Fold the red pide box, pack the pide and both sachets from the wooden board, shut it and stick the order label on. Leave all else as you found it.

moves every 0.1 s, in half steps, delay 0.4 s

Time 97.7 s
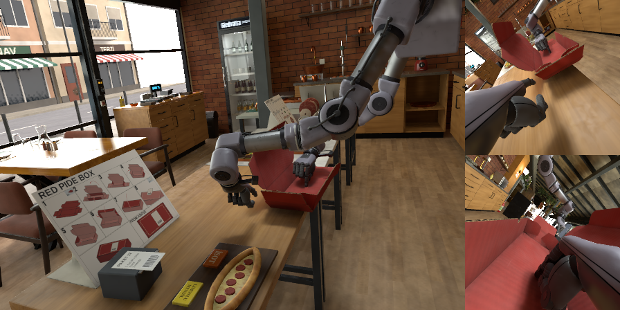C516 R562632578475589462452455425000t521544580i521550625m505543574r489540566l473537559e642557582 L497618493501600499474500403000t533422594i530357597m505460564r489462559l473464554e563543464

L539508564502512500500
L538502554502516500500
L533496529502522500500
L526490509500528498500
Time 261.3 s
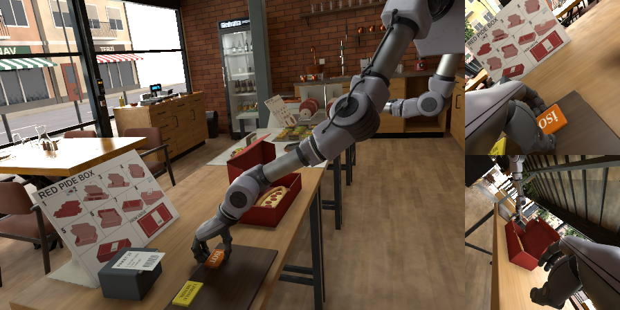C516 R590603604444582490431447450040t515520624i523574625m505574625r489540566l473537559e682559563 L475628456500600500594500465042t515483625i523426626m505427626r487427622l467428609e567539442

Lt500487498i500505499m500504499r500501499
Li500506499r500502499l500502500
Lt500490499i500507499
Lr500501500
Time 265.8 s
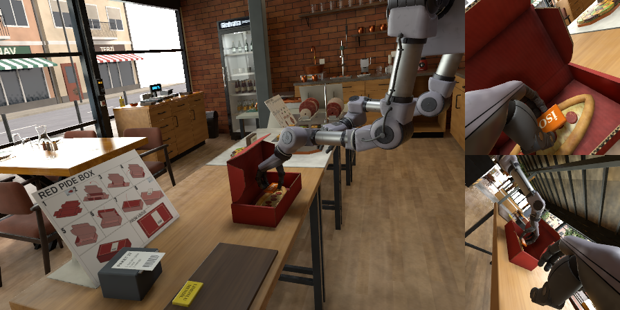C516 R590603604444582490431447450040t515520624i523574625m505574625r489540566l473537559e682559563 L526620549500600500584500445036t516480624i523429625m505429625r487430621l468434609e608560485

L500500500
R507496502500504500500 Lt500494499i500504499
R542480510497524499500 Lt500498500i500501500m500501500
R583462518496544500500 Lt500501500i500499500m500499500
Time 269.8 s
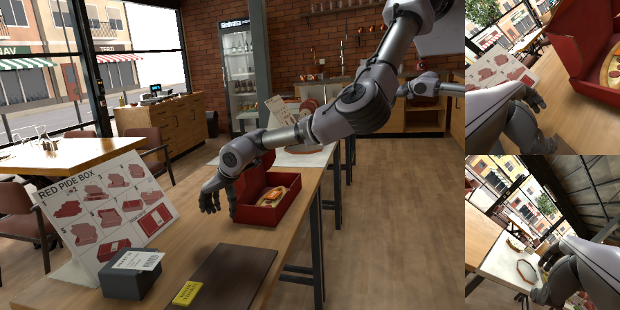C516 R654570622469585543433448553040t515520624i523574625m505574625r489540566l473537559e736550526 L482607480500600500568500427055t515489624i524418625m505418625r486418621l464417609e567532430

B561517574
L500500498 B562517576
B561516573
B556515567
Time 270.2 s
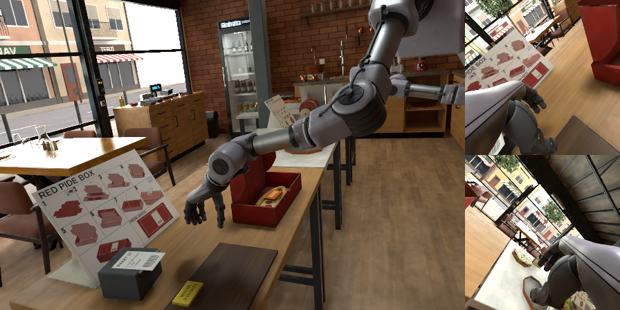C516 R620570629462584538426448542040t515520624i523574625m505574625r489540566l473537559e719550544 L472607463500600500578500437055t515489624i524418625m505418625r486418621l464417609e564532427

B547513557
B535509543
B523506528
B510502512
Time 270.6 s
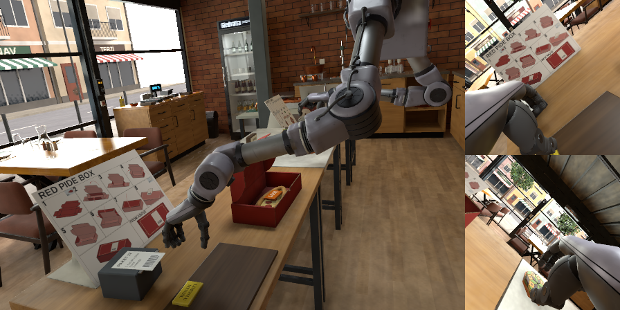C516 R572570631455585529419448526040t515520624i523574625m505574625r489540566l473537559e687550568 L462607437500600500589500455055t515489624i524418625m505418625r486418621l464417609e560532421

hold
hold
hold
hold
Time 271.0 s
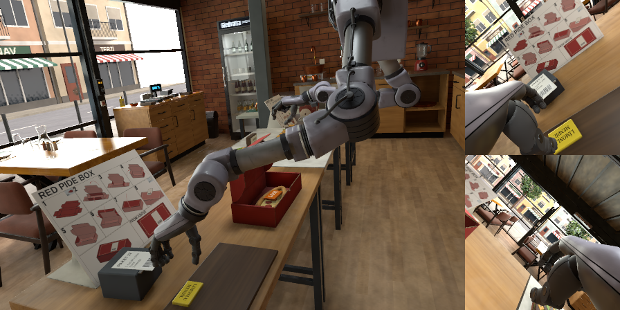C516 R546570627452585524416448516040t515520624i523574625m505574625r489540566l473537559e664550579 L458607422500600500594500466055t515489624i524418625m505418625r486418621l464417609e558532416

hold
hold
hold
hold
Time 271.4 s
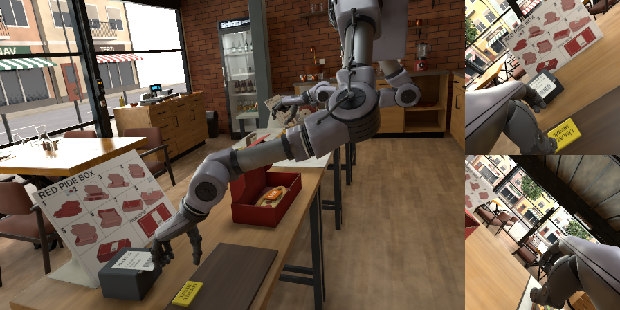C516 R547570627452585524416448517040t515520624i523574625m505574625r489540566l473537559e664550579 L459607422500600500594500465055t515489624i524418625m505418625r486418621l464417609e558532416

L500502498
hold
L500502500
hold
hold
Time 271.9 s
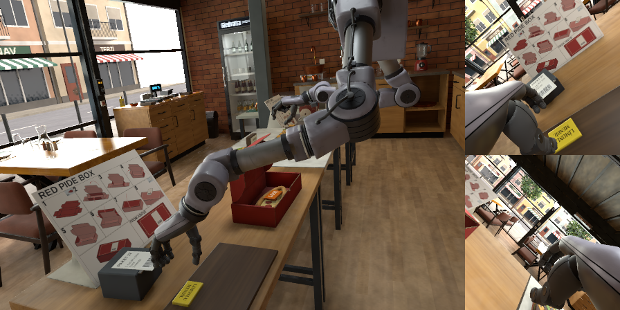C516 R547570627452585524416448517040t515520624i523574625m505574625r489540566l473537559e664550579 L459607422500600500594500465055t515489624i524418625m505418625r486418621l464417609e558532416

hold
hold
hold
L502500500
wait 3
L500526500t500501500i500498500m500498500r500498500l500499500
L502552500t500505500i500495500m500495500r500495500l499495500
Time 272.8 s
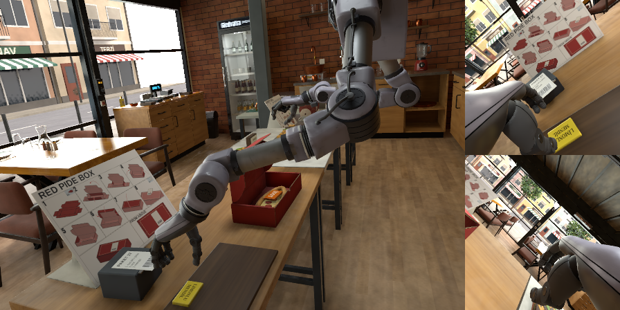C516 R547570627452585524416448517040t515520624i523574625m505574625r489540566l473537559e664550579 L459607422500600500594500465055t515489624i524418625m505418625r486418621l464417609e558532417

L504568502m500494500r500495500l500498501
L504564501t500504500m500496500
L502554500l500499500
L500544500i500499500
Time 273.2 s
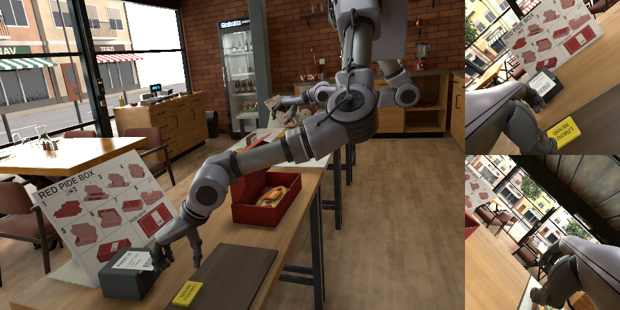C516 R547570627452585524416448517040t515520624i523574625m505574625r489540566l473537559e664550579 L459611422500600500594500465057t515489624i524417625m505417625r486417621l464417609e558533418

L500538500
L500532500
L500520500
hold
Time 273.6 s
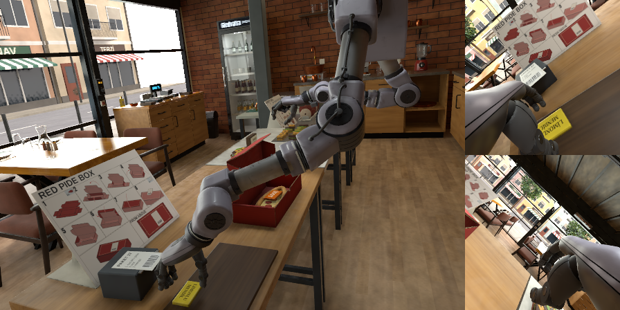C516 R547570627452585524416448517040t515520624i523574625m505574625r489540566l473537559e664550579 L460623422500600500594500465066t515494624i524413625m505413625r486413621l464414610e554539426

hold
hold
hold
hold
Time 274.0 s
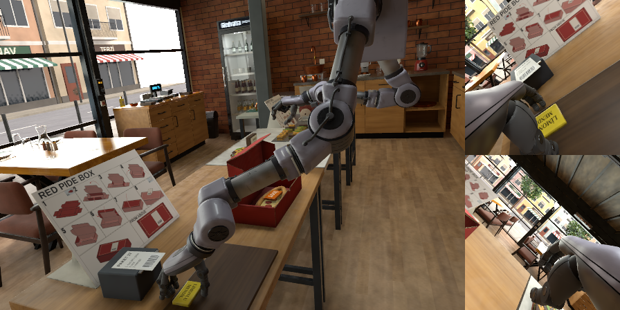C516 R547570627452585524416448517040t515520624i523574625m505574625r489540566l473537559e664550579 L460629422500600500594500465066t515494624i524413625m505413625r486413621l463413610e551541431

Lt500496500i500503500m500503500r500504500l500502500
Lt500493500i499507500m500507500r501507500l501506500
Lt500490500i499510500m500510500r501510500l502508500
Lt500489500i499511500m500511500r501511500l502509499
Lt500489500i499511500m500511500r501511500l502510500
Lt500490500i500498500m500511500r501511500l502510500
Lt500500499i500501500m500499500r500501500l501505500
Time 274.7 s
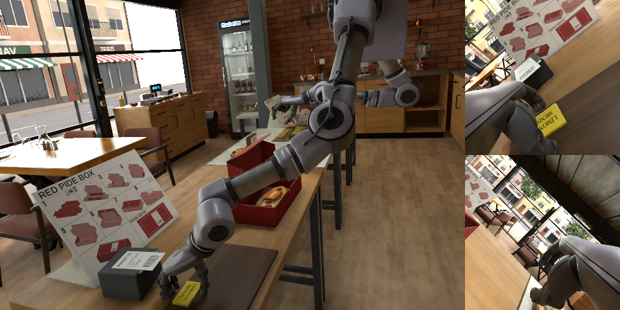C516 R547570627452585524416448517040t515520624i523574625m505574625r489540566l473537559e664550580 L460628422500600500594500465060t515491624i524416625m505416625r486416621l464416610e551541431

Lt500495499i500503499m500498499r499500500
Lt501490498i499507499m500499499r500501500
Lt501491499m500502499r500501500
Lt500491499i499506499m500504500r500502500l500502500
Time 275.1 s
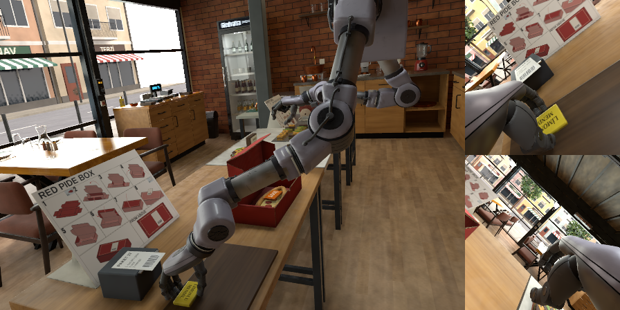C516 R547570627452585524416448517040t515520624i523574625m505574625r489540566l473537559e664550580 L460628422500600500594500465041t515483625i523426626m505427626r487429622l467428610e551541431

Lt500491499i499507499r500503499
hold
Ll500501500
Lt500491498r500501500l500501500
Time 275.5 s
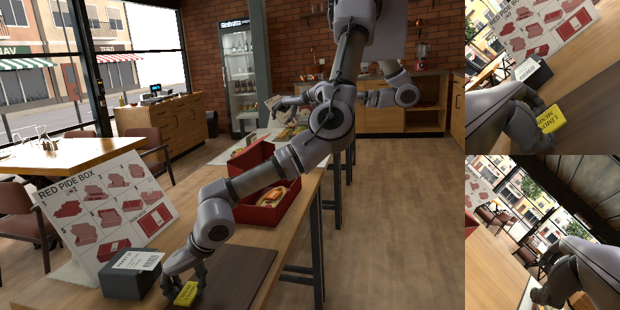C516 R547570627452585524416448517040t515520624i523574625m505574625r489540566l473537559e664550580 L460628422500600500594500465040t515481624i523426625m505426625r487428622l467430609e551541431

L500490498
L500474498
L500452498
L498434500
L498422500
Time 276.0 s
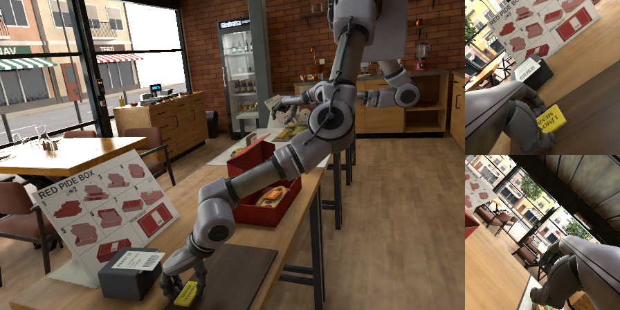C516 R547570627452585524416448517040t515520624i523574625m505574625r489540566l473537559e664550579 L460628422500600500594500465037t515480624i523428625m505428625r487429621l468432609e551541431

L500420500
L500436502
L500468502
L500492502t502492499m500503499r500502500
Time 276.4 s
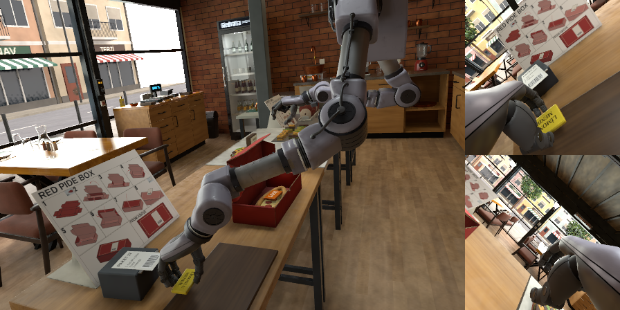C516 R547570627452585524416448517040t515520624i523574625m505574625r489540566l473537559e664550580 L460618422500600499594500466037t514479624i523428625m505427625r487429621l468432609e555538424

hold
hold
B500496495
B499485481
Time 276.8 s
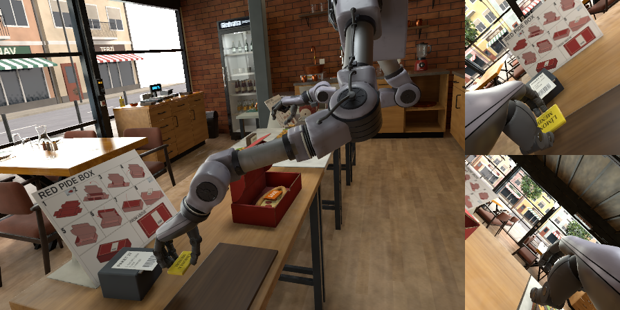C516 R547570627452585524416448517040t515520624i523574625m505574625r489540566l473537559e664549580 L460607422500600499594500465037t514479624i523428625m505427625r487429621l468432609e559532416

B499471463
B498461450
B498460450
B499469462
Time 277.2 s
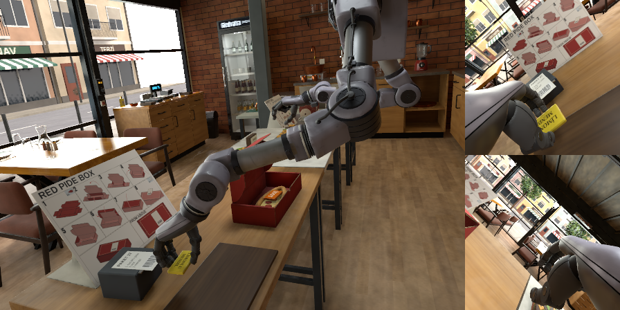C516 R548570628452585524416448517040t515520624i523574625m505574625r489540566l473537559e664550580 L459607424500600500594500465037t516480624i523428625m505428625r487430622l468432609e558532417

B500485482
hold
hold
hold
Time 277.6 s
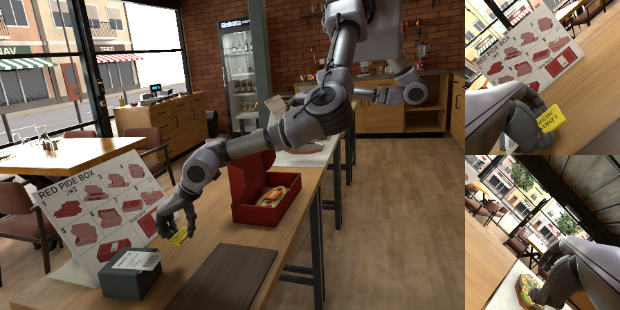C516 R569570649456584530419448528040t515520624i523574625m505574625r489540566l473537559e676549585 L454607459500600500588500453037t516480624i523428625m505428625r487430622l468432609e551532436

hold
hold
hold
hold
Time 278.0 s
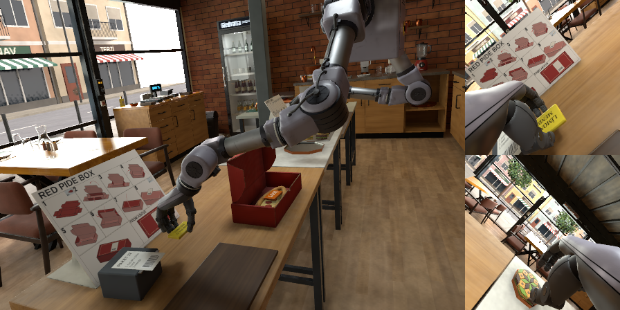C516 R571570651456585531420448529040t515520624i523574625m505574625r489540566l473537559e679549587 L453607462500600499587500451037t516480624i523428625m505428625r487430622l468432609e550532441

Lt499492499
hold
hold
L537498521500504500500
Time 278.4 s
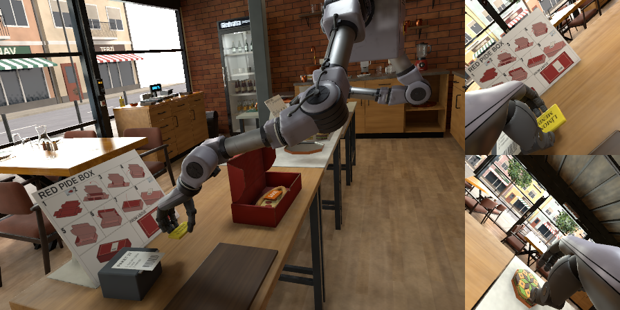C516 R571570651457585531420448529040t515520624i523574625m505574625r489540566l473537559e679550586 L453607462500600500587500451037t516480624i523428625m505428625r487430622l468432609e550532441

L575496542500508500500
L599498551500510500500
L595498552502510500500
L593496554502510500500t502491499
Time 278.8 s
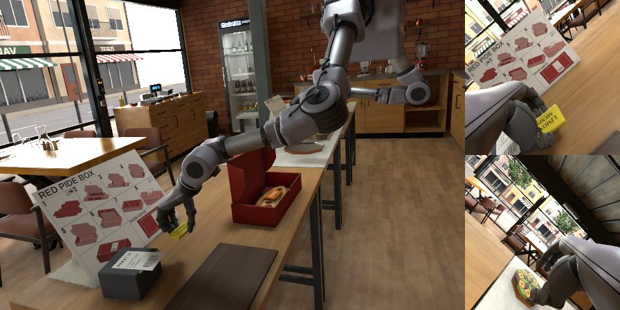C516 R571570651457585531420448529040t515520624i523574625m505574625r489540566l473537559e679550586 L453607463500600500587500451037t514480624i523428625m505428625r487430622l468432609e550532441

L593496554502510498500
L595496554500510498500
L593496552500510498500
L593496552502510500500
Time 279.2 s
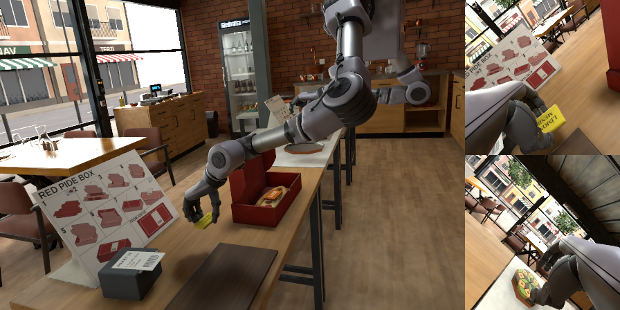C516 R571570651457585531420448529040t515520624i523574625m505574625r489540566l473537559e679550587 L472606473499600500584500445037t514480624i523428625m505428625r487430622l468432609e561528433

L593496552502510500500
L593496552502510498500
L593496552500510498500
L593496552500510500500
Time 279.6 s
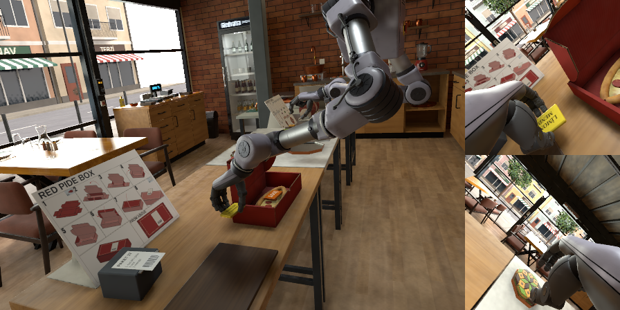C516 R571570651457585531420448529040t515520624i523574625m505574625r489540566l473537559e679550587 L491605484500600499580500440036t515479624i523428625m505428625r487430622l468432609e573526429

L585498554502510500500
L554502565
L518508576
L496510586
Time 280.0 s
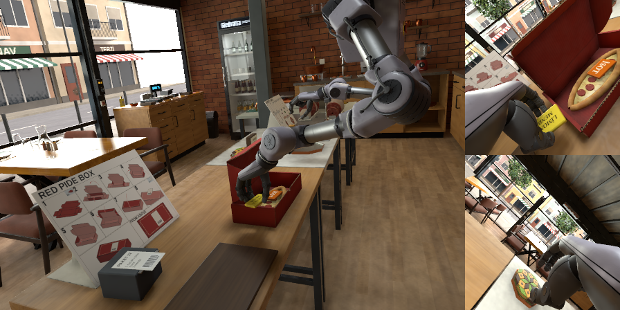C516 R571570651457585531420448529040t515520624i523574625m505574625r489540566l473537559e679550586 L511605495499600499576500435036t515479624i523428625m505428625r487430622l468432609e588530432

L496512584
L496512582
L498510578
L497504552
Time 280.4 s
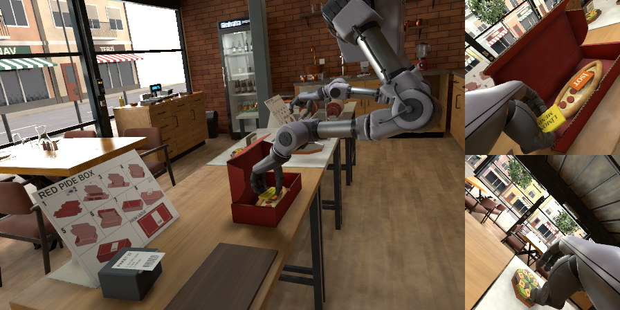C516 R571570651457585531420448529040t515520624i523574625m505574625r489540566l473537559e679550586 L520605509499600500573501432036t515479624i523428625m505428625r487430622l468432609e606541448

L499502520
hold
hold
hold
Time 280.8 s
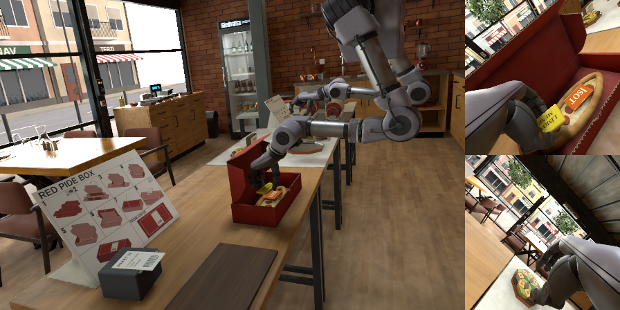C516 R571570651457584531420448529040t515520624i523574625m505574625r489540566l473537559e679550586 L519608525500600501573501432036t515479624i523428625m505428625r487430622l468432609e611553476

hold
L488526506
L478552513
L480564513
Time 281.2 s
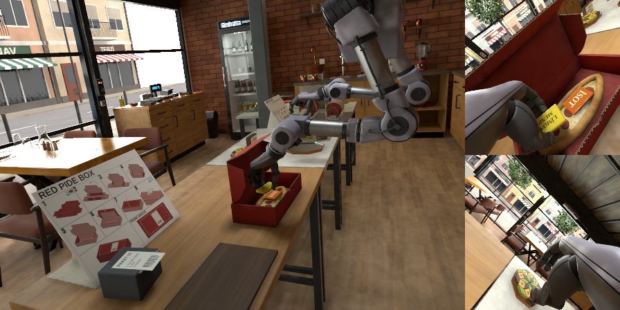C516 R571570651457585531420448529040t515520624i523574625m505574625r489540566l473537559e679550586 L519608526500600500573501432036t515479624i523428625m505428625r487430622l468432609e611554480

L488560506
L496554502
L500544500
L500524500
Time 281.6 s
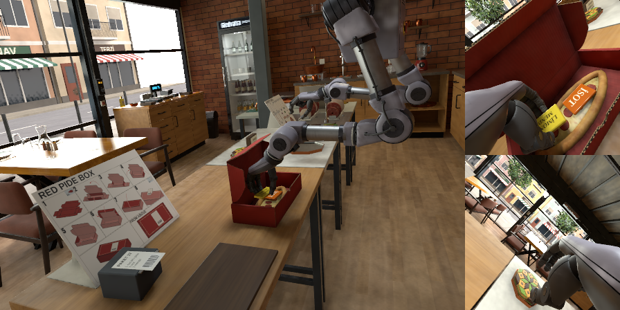C516 R571570651457585531420448529040t515520624i523574625m505574625r489540566l473537559e679550586 L516614528500600501573500432036t515479624i523428625m505428625r487430622l468432609e609555481

L500508500
hold
L500500500
Lt500494499i500503500
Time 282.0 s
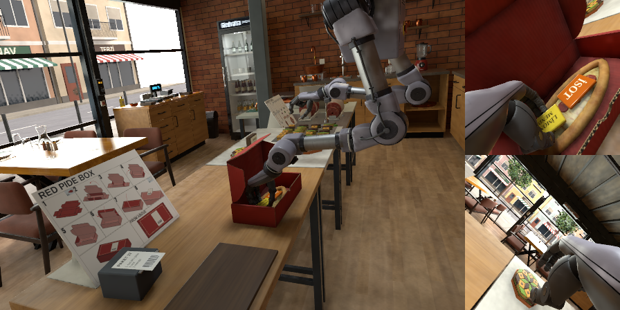C516 R571570651457585531420448529040t515520624i523574625m505574625r489540566l473537559e679550586 L516625528500600501573500432036t515479624i523428625m505428625r487430622l468432609e606557483

Lt500498500i500501500m500501500
Lt500501500i500500499m500499500r500499500
Li500499500l500499500
Li500499500m500499500r500498500l500498500
Lt500501500i500499500m500499500
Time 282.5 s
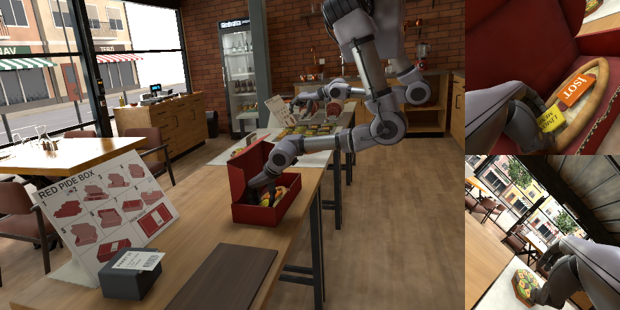C516 R571570651457585531420448529040t515520624i523574625m505574625r489540566l473537559e679550586 L516625528500600501573501432036t515479624i523428625m505428625r487430622l468432609e605557483

Lt500503500i500497500m500497500r500496500l499496500
Lt500506500i501493500m500493500r499492500l498492500
Lt500507500i501493500m500492500r499490500l498490500
Lt500505500l498492500
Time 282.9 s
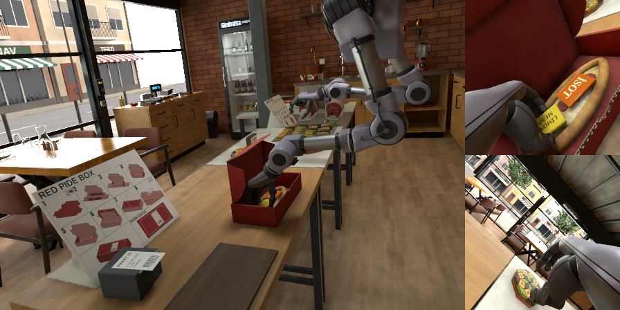C516 R571570651457585531420448529040t515520624i523574625m505574625r489540566l473537559e679550586 L516625528500600501573501432040t515482624i523426625m505427625r487429622l467432609e605557483

Lt500502500m500498500l499494500
hold
hold
hold
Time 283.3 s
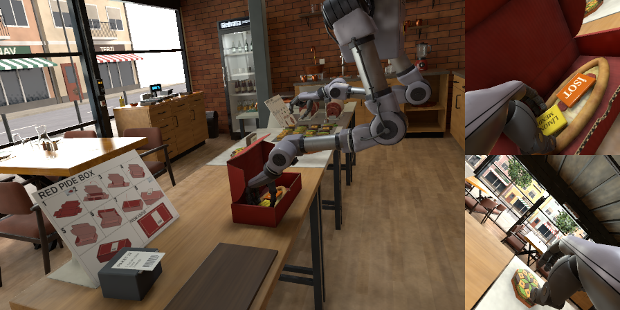C516 R571570651457585531420448529040t515520624i523574625m505574625r489540566l473537559e679550586 L516625528500600501573501432052t515487624i523420625m505420625r486422622l466423610e605557483

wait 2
L500498500
L500486500
L500468500
L502450498
L508438492
L521440473
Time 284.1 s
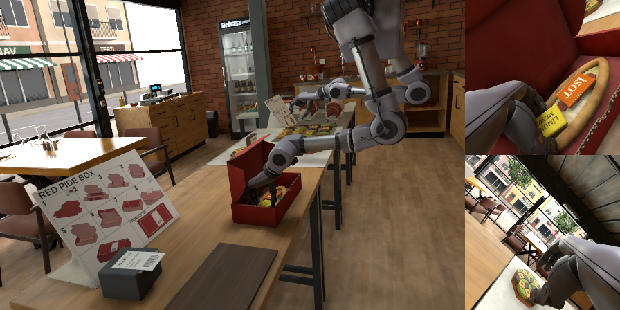C516 R571570651457585531420448529040t515520624i523574625m505574625r489540566l473537559e679550586 L516625528500600501573501432056t515489624i524418625m505418625r486418622l465418610e605557483

L533448451
L544456435
L544462433
L529476457
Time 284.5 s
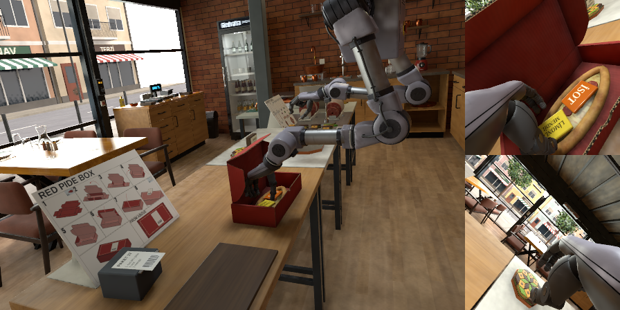C516 R571570651457585531420448529040t515520624i523574625m505574625r489540566l473537559e679550587 L516616527500600500573501432056t515489624i524418625m505418625r486418622l465418610e608556482

hold
hold
hold
hold
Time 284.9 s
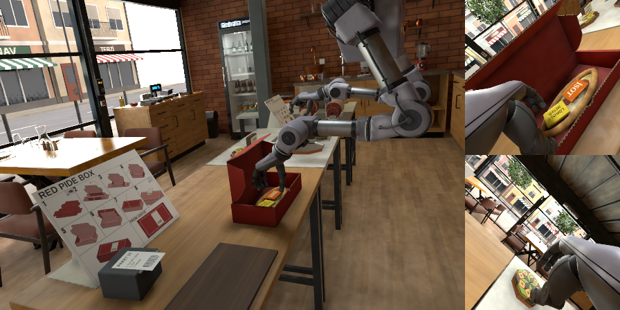C516 R571570651457585531420448529040t515520624i523574625m505574625r489540566l473537559e679549587 L524606516499600500573501432056t515489624i524418625m505418625r486418622l465418610e614548465

hold
L500500500
L500500498
hold
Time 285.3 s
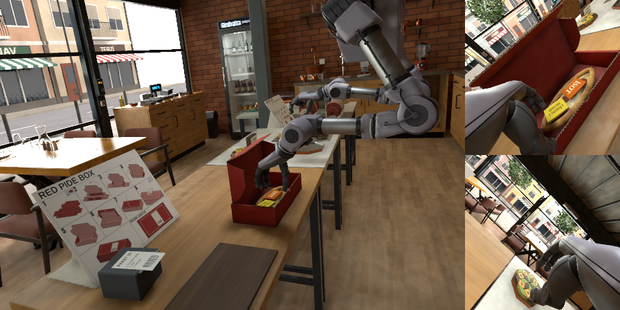C516 R571570651457585531420448529040t515520624i523574625m505574625r489540566l473537559e679550587 L525605514500600501573501432056t515489624i524418625m505418625r486418622l465418610e614546461

hold
hold
hold
B499497505
B498490513
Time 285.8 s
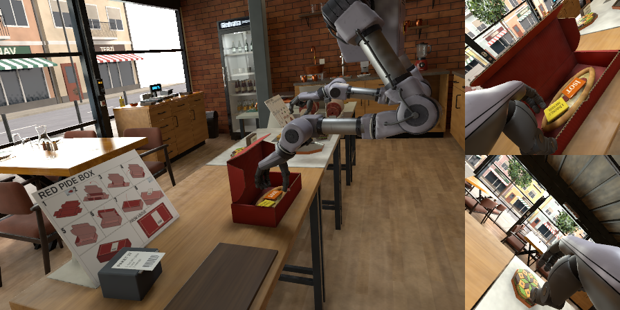C516 R571570651457585531420448529040t515520624i523574625m505574625r489540566l473537559e679550586 L525605514500600501573501432056t515489624i524418625m505418625r486418622l465418610e614546461

B497483523
B496475533
B495469543
B494462551
B493456559
